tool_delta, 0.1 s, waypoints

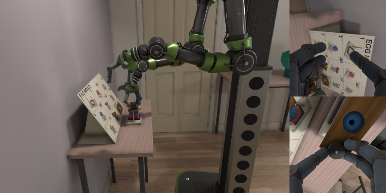R -87 448 1059, 1 100 0, 81 -1 59, 25, tips 0 -24 145, 12 19 146, -12 18 146. L -138 238 821, -55 83 5, -82 -55 16, 39, tips 0 29 146, 12 -27 147, -12 -27 147. Camera 1362, -1 35 94, 100 4 0

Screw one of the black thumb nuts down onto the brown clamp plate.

R500498500500501387521t500490500i500510501m500510500 L501500500500500500501t500500500i500500500m500500500
